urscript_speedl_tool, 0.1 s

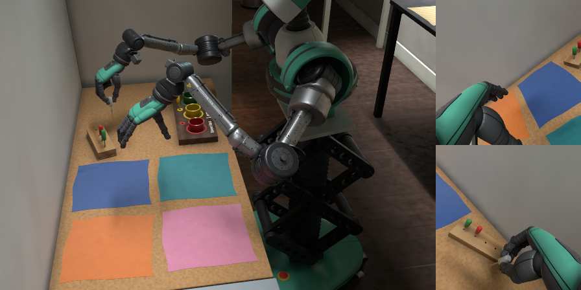R -382 825 1512, -1 100 0, -92 -1 -38, 5, tips 16 36 124, 24 58 126, 7 55 126, -10 43 56, -22 42 51. L -207 736 1131, 0 100 0, 99 0 14, 96, tips 15 12 123, 21 -106 124, 4 -106 125, -12 -107 122, -28 -104 102. Base. Camera 1763, -1 56 83, 100 1 0

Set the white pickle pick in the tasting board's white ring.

speedl(in_tool([-0.106, -0.139, -0.001, 0.01, 0.00, 0.10]), a=5) # right
rq_move(255) # right
set_thumb([0.000, 0.000, 0.000]) # right
set_index([0.000, 0.000, 0.000]) # right
set_middle([0.000, 0.000, 0.000]) # right
set_ring([0.000, 0.000, 0.000]) # right
set_little([0.000, 0.000, 0.000]) # right
speedl(in_tool([0.000, 0.000, 0.000, 0.00, 0.00, 0.00]), a=5) # left
rq_move(0) # left
set_thumb([0.000, 0.000, 0.000]) # left
set_index([0.000, 0.000, 0.000]) # left
set_middle([0.000, 0.000, 0.000]) # left
set_ring([0.000, 0.000, 0.000]) # left
set_little([0.000, 0.000, 0.000]) # left
set_base([0.000, 0.000, 0.00])
